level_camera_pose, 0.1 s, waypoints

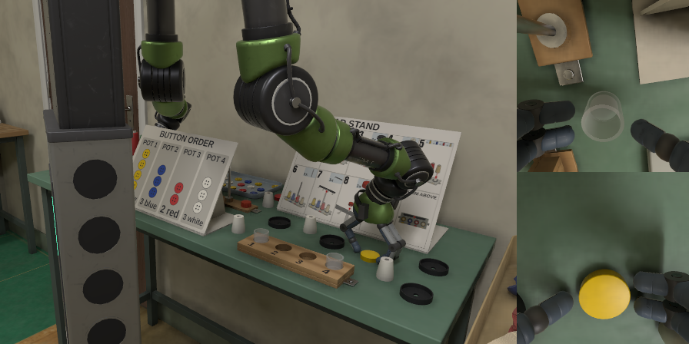R 261 427 844, 3 100 -3, 68 -4 -73, 48, tips 0 -33 129, 12 33 132, -12 32 131. L -305 403 1312, 3 100 3, -79 4 -61, 44, tips 0 31 129, 12 -30 130, -12 -30 130. Base. Camera 429, 1 27 96, 100 -3 0
R565607461503600497568496427048t500500500i500500500m500500500 L424601578503600503421504439044t500500500i500500500m500500500 B500500500

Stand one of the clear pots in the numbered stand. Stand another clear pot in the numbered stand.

R565608461503600497567496426049t500499501 L424603578503600503421504439035t500495500i500505500m500505500
